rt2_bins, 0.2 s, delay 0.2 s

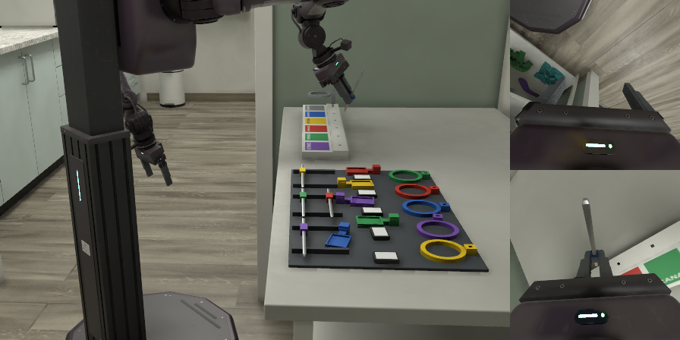R 575 -238 933, 39 -38 -84, -91 -31 -28, 13. L 221 269 637, 30 0 -96, 0 100 0, 110. Base. Camera -733 -1353 1305, 61 72 -33, 76 -65 -1

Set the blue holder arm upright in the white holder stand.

0 146 148 127 104 128 143 254 128 128 128 128 128 128 0 128 128 128
